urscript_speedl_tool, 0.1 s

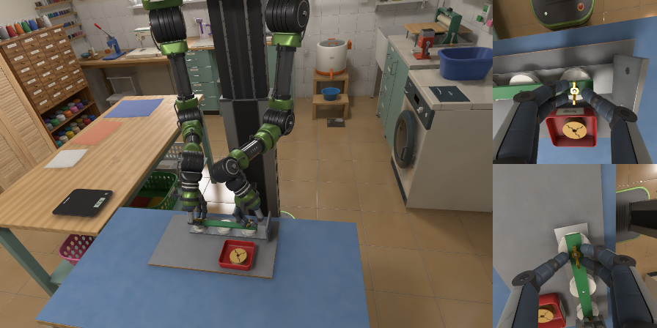R -266 786 768, 2 100 7, 29 -7 96, 18, tips 0 -18 145, 12 17 147, -12 17 147. L -78 785 731, -6 100 3, 92 7 -39, 18, tips 0 18 146, 12 -17 146, -12 -16 146. Base. Camera 1710, -6 58 81, 99 11 0

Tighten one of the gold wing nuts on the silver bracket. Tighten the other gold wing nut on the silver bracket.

speedl(in_tool([0.002, 0.005, -0.003, 0.00, 0.00, 0.00]), a=5) # right
rq_move(226) # right
set_thumb([0.000, 0.033, -0.001]) # right
set_index([0.000, -0.042, 0.003]) # right
set_middle([0.000, -0.034, -0.001]) # right
speedl(in_tool([0.000, 0.000, 0.000, 0.00, 0.00, 0.00]), a=5) # left
rq_move(227) # left
set_thumb([0.000, -0.036, -0.005]) # left
set_index([0.000, 0.027, 0.001]) # left
set_middle([0.000, 0.032, 0.001]) # left
set_base([0.000, 0.000, 0.00])
